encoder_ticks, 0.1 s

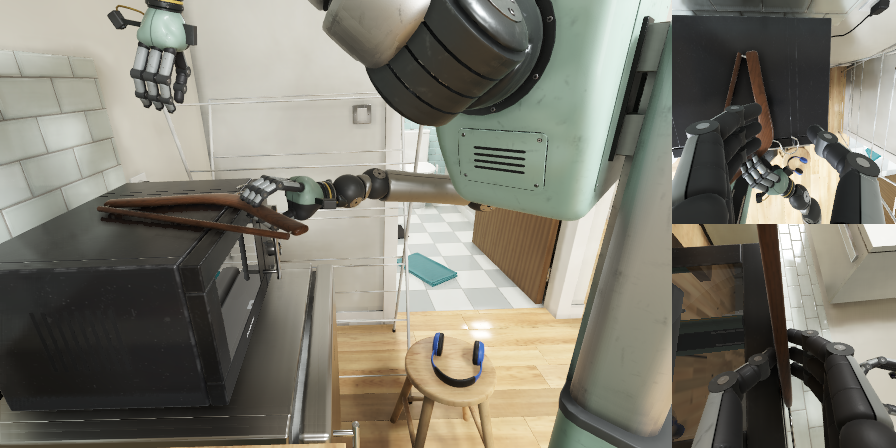R joints 26 16 -52 101 -29 9 34, 454 220 1128, 10 99 10, -1 -10 100, 8, tips 0 -15 144, 23 10 147, 0 11 146, -23 11 146. L joints 140 29 -128 84 -79 30 -95, 624 272 1322, 24 7 -97, 61 -79 10, 52, tips 0 36 145, 23 -34 147, 0 -34 147, -23 -34 147. Torso joints 849. Camera -104 548 1338, 67 -64 -38, -71 -71 -4
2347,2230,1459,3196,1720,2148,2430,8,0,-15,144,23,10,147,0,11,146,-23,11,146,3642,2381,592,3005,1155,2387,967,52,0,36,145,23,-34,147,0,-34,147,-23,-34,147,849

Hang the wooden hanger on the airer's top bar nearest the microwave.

2361,2229,1472,3228,1711,2119,2462,0,0,10,130,23,-4,140,0,-5,139,-23,-3,140,3643,2381,593,3006,1155,2387,967,53,0,36,145,23,-33,147,0,-34,147,-23,-34,147,849
